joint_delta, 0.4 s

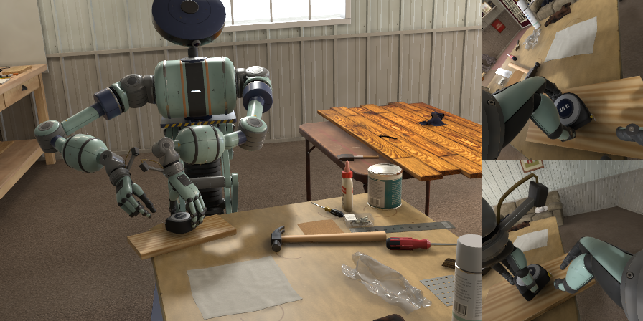R joints 54 60 -72 115 -149 37 -76, 569 -164 786, 19 68 -71, 97 -26 1, 12, tips 15 27 125, 15 66 125, 6 43 75, -10 41 66. L joints 70 -5 -76 66 40 -107 112, 580 -65 759, -12 -13 -98, -64 -75 18, 67, tips 15 -8 124, 21 -90 125, 4 -90 125, -12 -83 122. Torso joints 279. Camera 2137 18 1411, -95 6 -30, 8 99 -6

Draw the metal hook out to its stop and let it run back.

R470447504457444500522499t500500500i500500500m500500500r500500500 L515505456496538528523485t501470496i499519499m500513499r500499500
